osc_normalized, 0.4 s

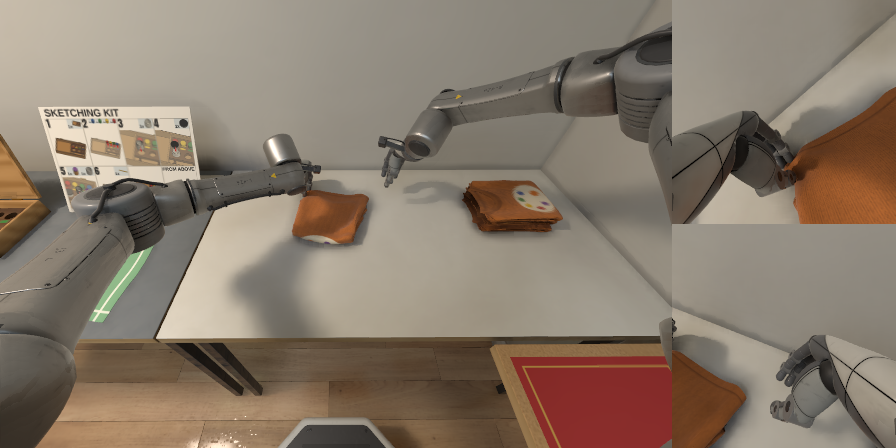R 772 -153 93, 3 20 -98, 99 -14 0, 30, tips 15 28 134, 25 74 136, 7 74 135, -11 75 131. L 807 102 18, 2 -1 -100, -99 14 -2, 10, tips 16 -36 134, 25 -63 136, 7 -63 136, -11 -62 132. Base. Head 0 46. Camera 137 0 559, 69 0 -72, 0 -100 0

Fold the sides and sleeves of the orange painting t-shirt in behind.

[0.000, 0.000, 0.000, 0.000, 0.000, 0.000, 0.42, 0.000, 0.000, 0.000, 0.000, 0.000, 0.000, 0.000, 0.000, 0.000, 0.000, 0.000, 0.000, 0.005, 0.003, -0.005, 0.000, 0.000, 0.000, 1.00, 0.003, -0.031, 0.002, 0.001, 0.042, 0.001, 0.000, 0.046, 0.002, 0.000, 0.047, -0.002, 0.000, 0.000, 0.000, 0.000, 0.000]
